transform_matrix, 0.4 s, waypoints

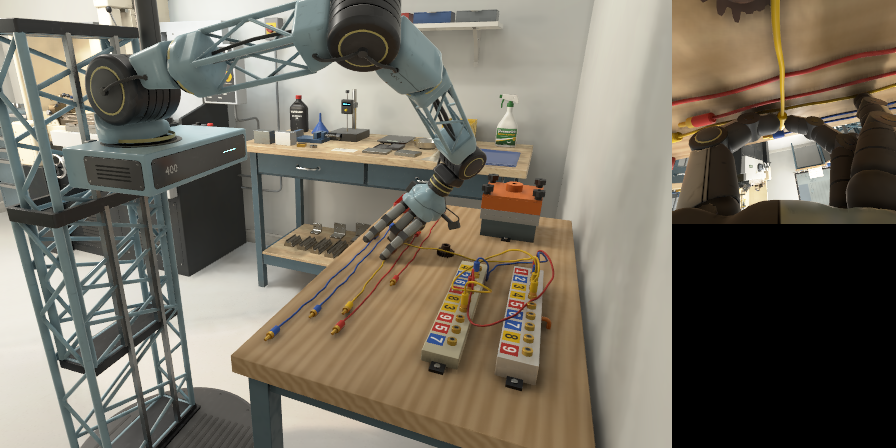R 547 337 894, -54 0 -84, -28 -94 18, 5, tips 0 -17 159, 30 99 175, 0 11 162, -30 105 172. Base. Camera 775 -762 1350, -32 88 -35, 94 34 0
matrix: 0.796 -0.282 -0.536 0.547 -0.337 -0.941 -0.004 0.337 -0.503 0.184 -0.845 0.894; gripper: 0.005; thumb: 0.000 -0.017 0.159; index: 0.030 0.099 0.175; middle: 0.000 0.011 0.162; ring: -0.030 0.105 0.172
base: 0.000 0.000 0.000

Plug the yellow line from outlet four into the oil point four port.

matrix: 0.791 -0.293 -0.537 0.545 -0.334 -0.942 0.022 0.336 -0.512 0.162 -0.843 0.889; gripper: 0.000; thumb: 0.000 -0.004 0.150; index: 0.030 0.103 0.172; middle: 0.000 -0.010 0.146; ring: -0.030 0.109 0.170
